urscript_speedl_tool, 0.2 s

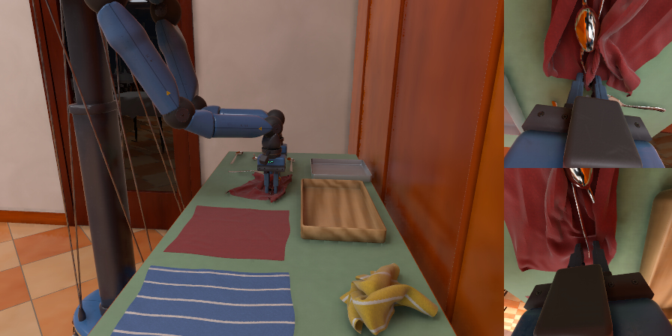R 66 450 1224, 0 100 0, 99 0 -16, 20. L 88 455 1411, 0 100 0, -99 0 13, 20. Base. Camera 468, 0 29 96, 100 1 0

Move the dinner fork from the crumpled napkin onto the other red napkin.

speedl(in_tool([0.000, 0.000, 0.000, 0.00, 0.00, 0.00]), a=5) # right
rq_move(228) # right
speedl(in_tool([0.000, 0.000, 0.000, 0.00, 0.00, 0.00]), a=5) # left
rq_move(227) # left
set_base([0.000, 0.000, 0.00])
